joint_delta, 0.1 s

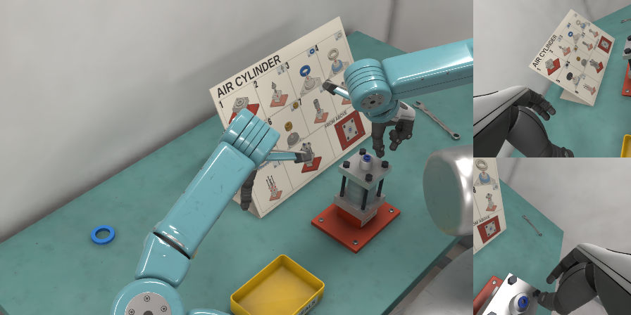R joints 152 10 -117 91 118 -110 151, 497 -131 200, 0 0 -100, 5 -100 0, 9, tips 15 29 124, 15 63 126, 6 44 75. L joints 128 52 -76 113 88 -87 47, 526 191 231, 0 0 -100, -96 28 0, 63, tips 15 -8 125, 21 -86 126, 4 -86 126. Torso joints 152. Base. Camera -159 617 1005, 64 -40 -66, -52 -85 0

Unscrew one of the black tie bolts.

R498495496493509496521501t500500500i500501500m500500499 L500501500501500500500501t500500500i500500500m500501499 B500500500
